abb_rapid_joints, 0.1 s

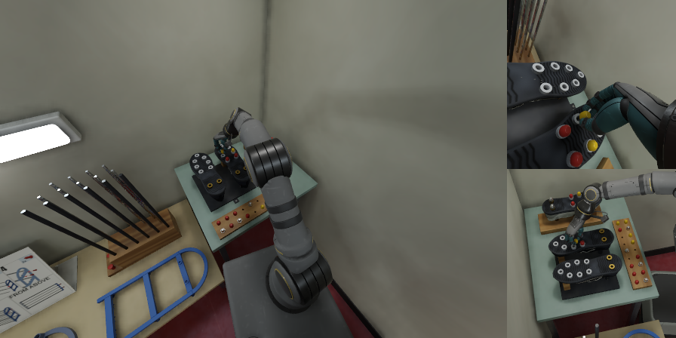R joints -12 36 -17 76 46 48 -65, 611 84 966, 0 0 -100, 76 65 -1, 10, tips 13 26 104, 20 49 105, 5 49 105. Torso joints 520. Base. Camera 15 134 1490, 63 -21 -75, -32 -95 0
MoveAbsJ [-11.9,35.9,-16.6,76.2,45.9,47.9,-65.5], vmax, fine, tool0;
g_MoveTo 10.0;
Set_thumb [12.6,26.4,104.1];
Set_index [20.0,49.0,105.4];
Set_middle [4.8,49.1,104.9];
Set_torso [519.9];
Set_base [0.0,0.0,0.0];

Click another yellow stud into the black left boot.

MoveAbsJ [-11.4,38.6,-16.0,74.3,46.7,46.9,-65.7], vmax, fine, tool0;
g_MoveTo 0.0;
Set_thumb [13.7,38.4,100.4];
Set_index [18.4,41.4,102.7];
Set_middle [5.0,44.2,102.7];
